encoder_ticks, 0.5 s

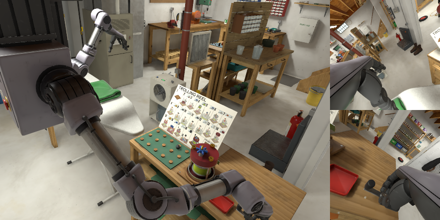R joints 7 51 70 54 -48 -6, 473 -660 60, 0 0 -100, 98 -19 0, 10, tips 15 33 124, 21 58 125, 5 60 126, -12 42 56, -27 39 52. L joints 53 27 97 28 -112 3, 593 425 416, 0 0 -100, -100 0 0, 96, tips 15 12 123, 26 -105 124, 5 -106 125, -16 -106 122, -40 -102 103. Torso joints 804. Base. Camera -146 -771 805, 61 61 -51, 73 -68 7
2127,2630,2848,2664,1506,1983,10,15,33,124,21,58,125,5,60,126,-12,42,56,-27,39,52,2650,2357,3149,2370,775,2086,96,15,12,123,26,-105,124,5,-106,125,-16,-106,122,-40,-102,103,804,0,0,2048

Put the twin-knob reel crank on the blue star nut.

1899,2770,3207,2568,1501,2357,0,17,52,117,20,49,121,5,49,120,-12,42,56,-27,40,51,2650,2357,3149,2369,775,2086,96,15,12,123,26,-105,124,5,-106,125,-16,-106,122,-40,-102,103,804,0,0,2048
